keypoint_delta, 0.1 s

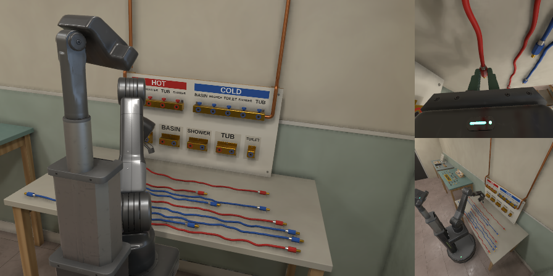R -369 666 1454, -48 86 15, -31 -1 -95, 16. Base. Camera 1531, 2 34 94, 100 -6 0

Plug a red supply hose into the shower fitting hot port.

R526454481512501506513502539 B500500500
